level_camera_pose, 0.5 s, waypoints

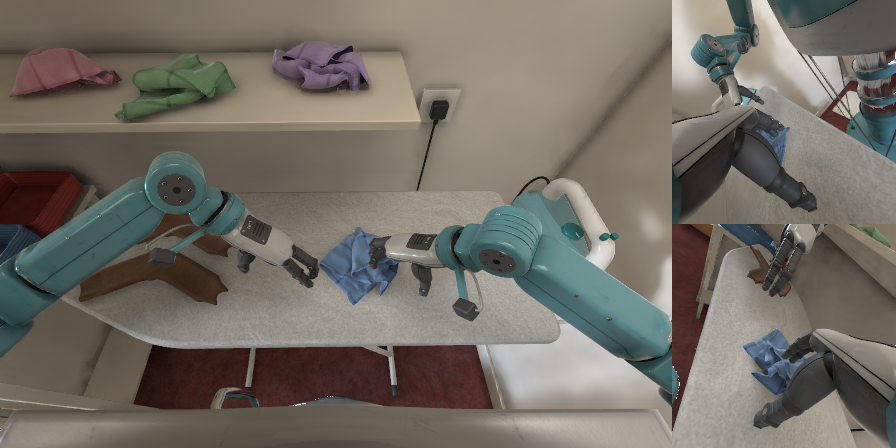R 116 509 247, 0 100 0, -81 0 58, 88, tips 15 -6 124, 21 95 125, 4 100 125. L -103 474 233, 0 100 0, -98 0 18, 96, tips 15 12 123, 21 -106 124, 4 -106 125. Base. Head 0 54. Camera 1457, 0 81 58, 100 0 0
R529627312500600500419500558088t500500500i500500500m500500500 L474619308500600500402500518096t500500500i500500500m500500500 B500500500 E500500

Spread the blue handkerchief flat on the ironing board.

R528628312500600500419500558043t500525500i500477500m500476500 L474618308i501499500 B500501500
